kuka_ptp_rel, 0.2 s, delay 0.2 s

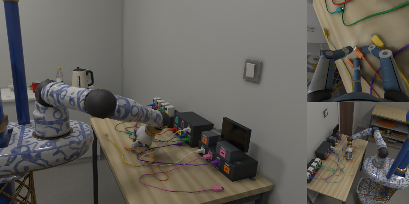R joints 70 82 68 104 -38 62 84, 432 -11 18, -18 68 -71, 18 -69 -70, 29, tips 0 -23 147, 20 9 145, -21 9 146. Torso joints 513. Base. Camera 59 -1051 547, 38 88 -27, 92 -39 4

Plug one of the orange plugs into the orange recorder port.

PTP_REL {A1 -0.01, A2 0.10, A3 -0.11, A4 -0.16, A5 -0.03, A6 0.04, A7 -0.15}
GRIP(11.7)
SET_thumb({thumb_x 0.0, thumb_y -0.7, thumb_z -2.9})
SET_index({index_x -1.7, index_y -0.4, index_z -3.1})
SET_middle({middle_x 1.0, middle_y -0.7, middle_z -3.7})
